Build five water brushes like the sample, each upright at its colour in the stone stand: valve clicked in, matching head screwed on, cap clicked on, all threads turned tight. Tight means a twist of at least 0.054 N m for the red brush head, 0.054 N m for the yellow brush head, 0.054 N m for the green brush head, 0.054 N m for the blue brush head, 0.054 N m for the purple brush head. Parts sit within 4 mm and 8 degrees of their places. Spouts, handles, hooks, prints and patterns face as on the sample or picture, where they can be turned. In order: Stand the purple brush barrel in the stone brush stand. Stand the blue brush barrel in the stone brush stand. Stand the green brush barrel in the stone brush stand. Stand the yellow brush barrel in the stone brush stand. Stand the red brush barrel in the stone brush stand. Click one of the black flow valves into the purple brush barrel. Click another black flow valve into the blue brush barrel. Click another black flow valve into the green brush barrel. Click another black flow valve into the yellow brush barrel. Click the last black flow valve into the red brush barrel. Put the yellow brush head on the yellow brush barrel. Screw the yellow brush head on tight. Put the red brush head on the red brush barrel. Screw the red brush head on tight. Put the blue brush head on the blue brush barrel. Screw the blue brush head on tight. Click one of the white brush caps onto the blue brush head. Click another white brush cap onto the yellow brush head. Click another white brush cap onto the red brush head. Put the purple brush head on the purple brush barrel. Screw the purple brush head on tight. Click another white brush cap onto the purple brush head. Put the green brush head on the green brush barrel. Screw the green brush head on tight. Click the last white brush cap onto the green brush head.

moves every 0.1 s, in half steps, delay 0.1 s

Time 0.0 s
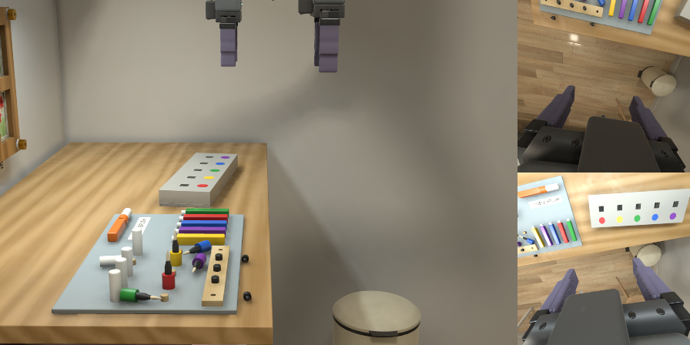C514 R487535612500600500500500600094e555490671 L529530544500600500500500600094e616483563

hold
R517506516500502500500
R544516543500504500500
R565524564500506500500
R572526570500506500500
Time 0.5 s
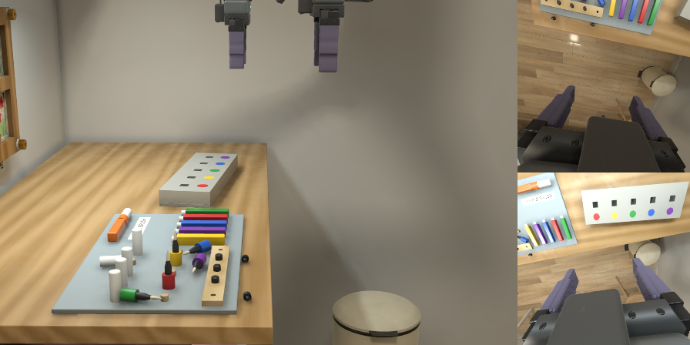C514 R493537618500600500502500600094e559492675 L529530544500600500500500600094e616483563

R574526572500504500500
R574526572500504500500
R574526572500504498500
R574526572500504498500
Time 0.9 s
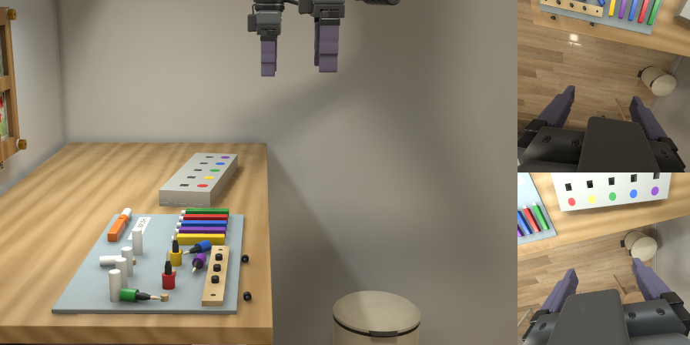C514 R509542634500600500506500600094e577494691 L529530544500600500500500600094e616483563

R574526572500504500500
R574526572500504500500
R573526574502504500500
R574526572502504500500
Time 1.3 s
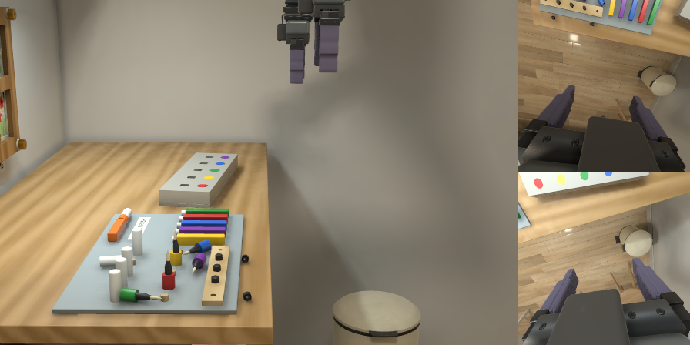C514 R526548650500600500509500600094e595490704 L529530544500600500500500600094e616483563

R574526572500504500500
R576526573500504500500
R576526573500504500500
R573526574500504500500
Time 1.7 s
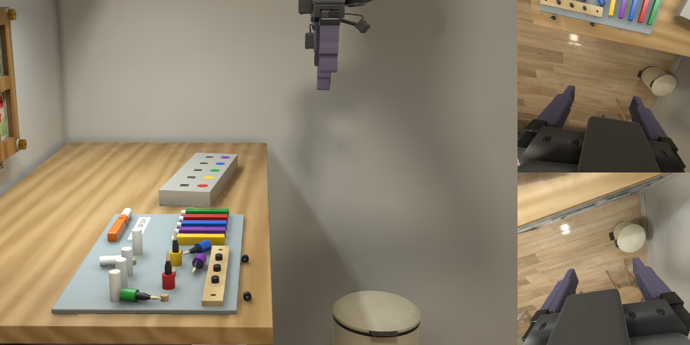C514 R540553664500600500512500599094e614479713 L529530544500600500500500600094e616483563

R572526570500504500500
R572526570502504500500
R565524564502506500500
R551518553500506500500
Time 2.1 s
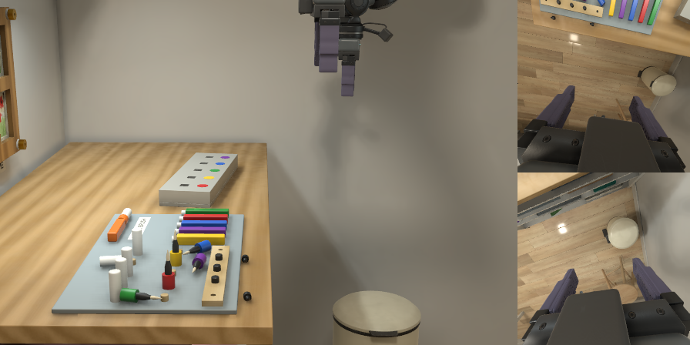C514 R558559682500600500515500599094e634466709 L529530544500600500500500600094e616483563

R534510532
R513504513
hold
hold
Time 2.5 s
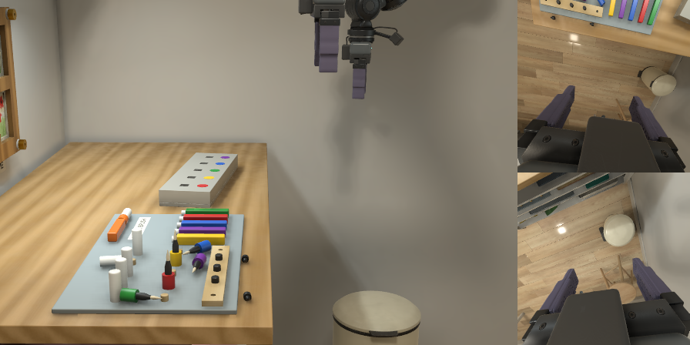C514 R565561688500600500517500598094e640459704 L529530544500600500500500600094e616483563

R498500500
hold
hold
R498500500
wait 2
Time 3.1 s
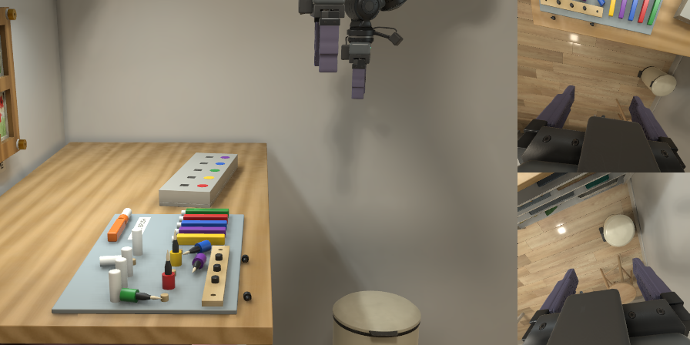C514 R564561688500600500517500598094e640460704 L529530544500600500500500600094e616483563

hold
B500500497
B502501488
B504502475
B505503463
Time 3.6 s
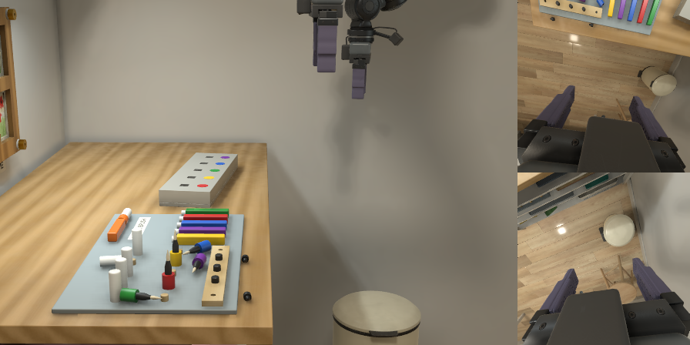C514 R565561688500600500519500598094e641460703 L528530545500600500502500600094e615483562

B506504452
B508505443
B510505436
B510505430
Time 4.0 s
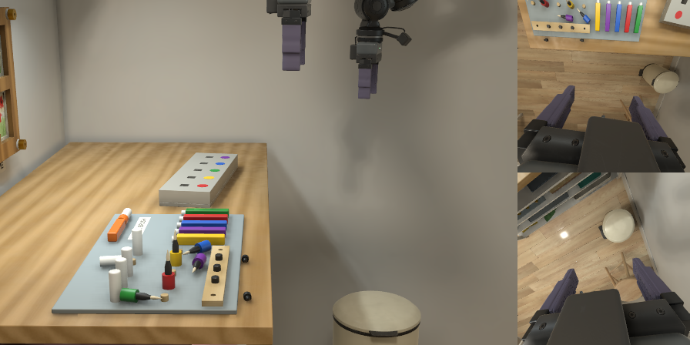C514 R571561689500600500532500595094e648460693 L514530552500600500516500599094e603483557

B510506426
B511506425
B511506425
B510506427
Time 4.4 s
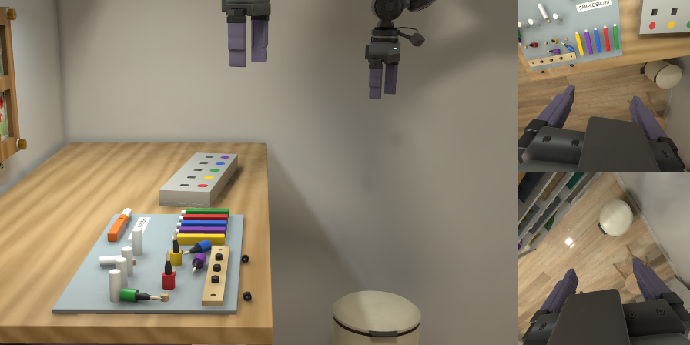C514 R581562687500600500553500585094e657460674 L495530566500600500537500593094e582483552

B510505432
B509505439
B507504447
B506503456
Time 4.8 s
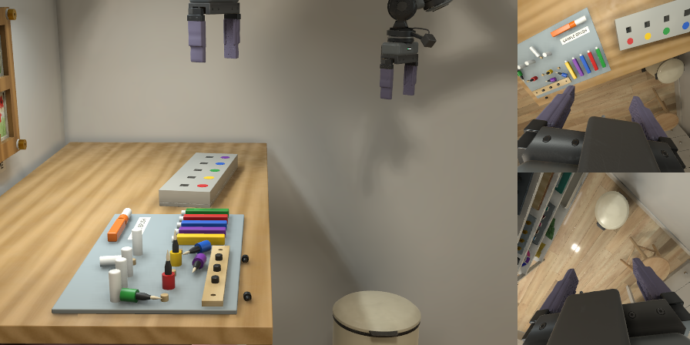C514 R589561685499600500569500572094e661460656 L480530585500600500556500583094e562483552

B505503467
B503502479
hold
hold
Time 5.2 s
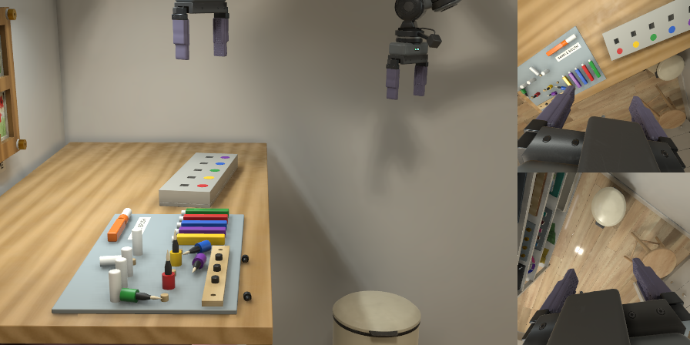C514 R593561683499600500576500565094e662460646 L474530594500600500564500577094e552483553

hold
hold
hold
hold
R500508500e500508500 L500508500e500508500
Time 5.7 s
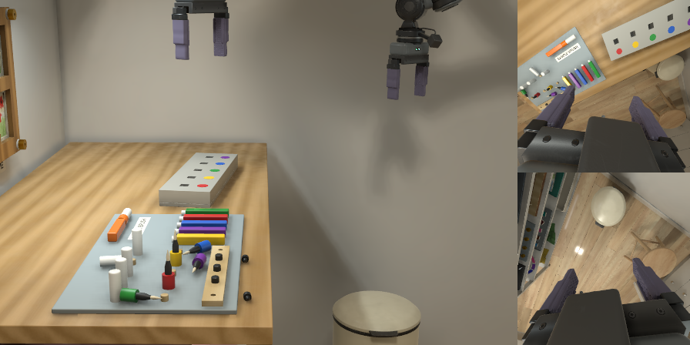C514 R593561683500600500577500564094e662460646 L474530595500600500564500577094e553483553

R500524500e500524500 L500524500e500524500
R500540500e500538500 L500540500e501538502
R500548500e499544503 L500548500e502542504
R500550500e499544503 L500550500e502542504
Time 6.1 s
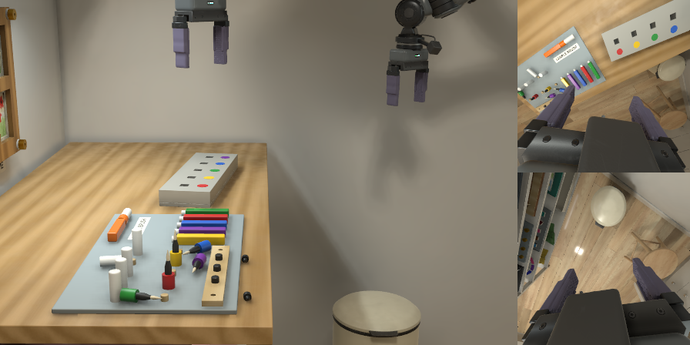C514 R593567683500600500577500564094e662465646 L474535595500600500564500577094e553487554

R500544500e498542501 L500544500e501540502
R500532500e501536497 L500532500e498540496
R500516500e504524495 L500516500e496530493
hold
